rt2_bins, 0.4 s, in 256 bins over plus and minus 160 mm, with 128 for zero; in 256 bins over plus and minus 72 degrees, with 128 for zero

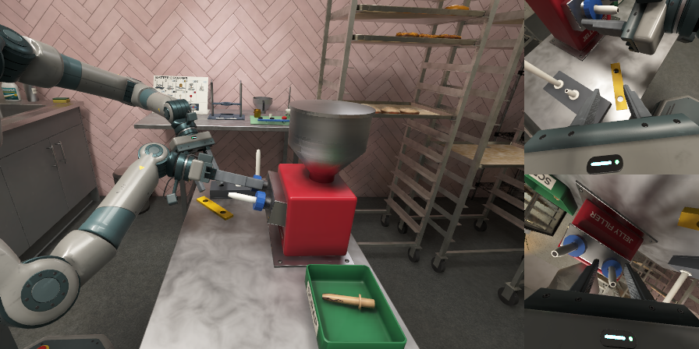R 700 114 126, 97 0 -24, -9 91 -41, 60. L 567 247 60, 42 -48 -77, -76 -65 0, 56. Base. Camera 662 -536 440, 7 91 -40, 100 -6 4

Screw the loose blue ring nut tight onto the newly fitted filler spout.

0 127 128 128 40 137 148 135 128 128 128 128 128 128 144 128 128 128
